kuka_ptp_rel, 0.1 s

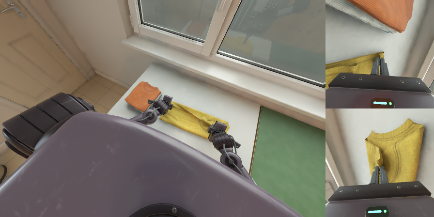R joints -2 40 -46 116 14 -57 -49, 449 -134 43, 65 6 -76, -76 -7 -65, 3. L joints -13 27 -29 112 21 -55 -65, 470 187 29, 65 6 -76, 76 7 65, 3. Torso joints 751. Base. Camera 109 32 682, 41 23 -88, 49 -87 0

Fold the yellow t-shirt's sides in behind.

R: PTP_REL {A1 -0.32, A2 0.16, A3 0.00, A4 -0.22, A5 0.25, A6 0.99, A7 0.18}
R: GRIP(0.0)
L: PTP_REL {A1 -0.17, A2 0.17, A3 -0.28, A4 0.05, A5 0.52, A6 0.44, A7 -0.13}
L: GRIP(0.0)
